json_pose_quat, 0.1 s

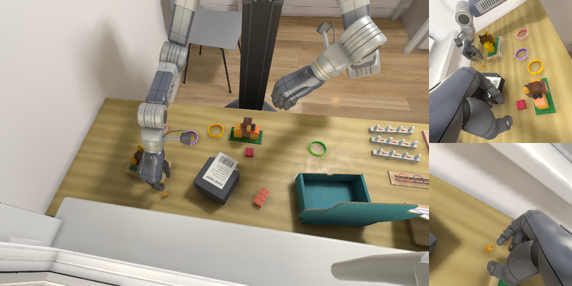R 657 -260 843, 0 5 -100, 99 -15 -1, 17, tips 15 24 125, 15 68 126, 6 43 74, -10 40 66, -22 39 60. L 424 90 1005, -3 -3 -100, -29 96 -2, 11, tips 15 -28 125, 15 -65 126, 6 -44 74, -10 -40 66, -21 -39 59. Base. Camera 869 -10 1521, -48 -14 -87, -16 98 -7
{"right": {"position": [0.657, -0.260, 0.843], "rotation": [0.019, -0.757, -0.653, -0.018], "gripper": 0.017, "thumb": [0.015, 0.024, 0.125], "index": [0.015, 0.068, 0.126], "middle": [0.006, 0.043, 0.074], "ring": [-0.010, 0.040, 0.066], "little": [-0.022, 0.039, 0.060]}, "left": {"position": [0.424, 0.090, 1.005], "rotation": [0.017, 0.148, -0.989, 0.013], "gripper": 0.011, "thumb": [0.015, -0.028, 0.125], "index": [0.015, -0.065, 0.126], "middle": [0.006, -0.044, 0.074], "ring": [-0.010, -0.040, 0.066], "little": [-0.021, -0.039, 0.059]}, "base": [0.000, 0.000, 0.000]}

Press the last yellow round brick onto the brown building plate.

{"right": {"position": [0.681, -0.272, 0.841], "rotation": [0.019, -0.777, -0.629, -0.018], "index": [0.015, 0.069, 0.126], "little": [-0.021, 0.039, 0.059]}, "left": {"thumb": [0.015, -0.028, 0.124], "index": [0.015, -0.066, 0.126]}}
